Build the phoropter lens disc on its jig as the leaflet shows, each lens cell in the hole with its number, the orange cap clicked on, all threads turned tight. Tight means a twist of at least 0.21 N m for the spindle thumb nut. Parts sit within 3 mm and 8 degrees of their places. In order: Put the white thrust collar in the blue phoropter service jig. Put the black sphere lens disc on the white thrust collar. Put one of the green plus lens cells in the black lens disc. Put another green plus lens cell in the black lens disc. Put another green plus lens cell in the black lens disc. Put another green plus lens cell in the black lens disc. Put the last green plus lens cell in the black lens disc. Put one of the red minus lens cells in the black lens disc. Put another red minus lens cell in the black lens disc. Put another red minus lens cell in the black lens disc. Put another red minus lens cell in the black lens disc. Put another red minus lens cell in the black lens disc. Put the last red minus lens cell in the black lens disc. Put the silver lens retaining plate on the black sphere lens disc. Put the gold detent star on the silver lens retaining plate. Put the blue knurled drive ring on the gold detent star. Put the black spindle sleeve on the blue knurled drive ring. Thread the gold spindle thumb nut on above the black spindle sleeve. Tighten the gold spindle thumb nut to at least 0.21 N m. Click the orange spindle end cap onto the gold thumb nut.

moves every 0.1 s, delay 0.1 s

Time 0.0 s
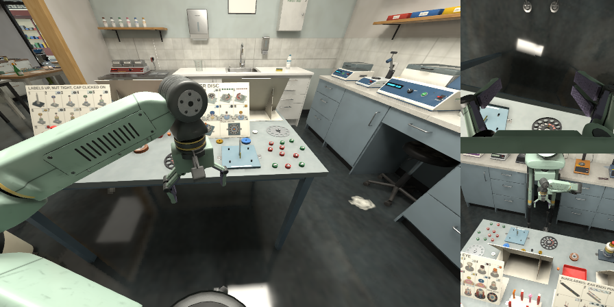C537 R480581319500600500406500467120e413548265 E481537

hold
R500497500
R500490500e500491500
R500483500e500482500
R500480500e500478500
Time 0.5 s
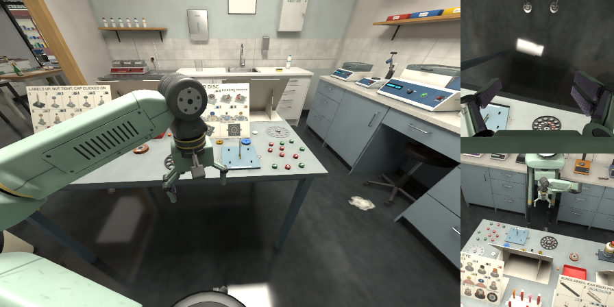C537 R480580319500600500406500467120e413547265 E481537

R500482500e499481500
R500488500e500487500
hold
R500499500
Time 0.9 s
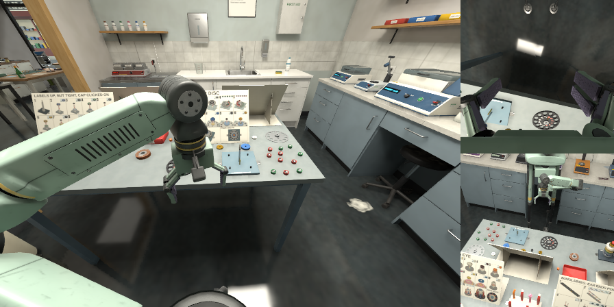C537 R480581319500600500406500467120e413548265 E481537

hold
hold
hold
E495501
E476505
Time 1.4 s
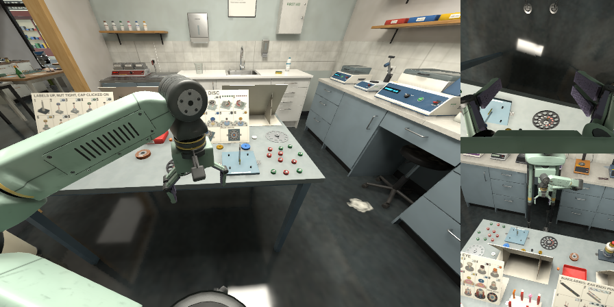C537 R479581319500600500406500467120e413547264 E481537

E453510
E438513
E446512
hold
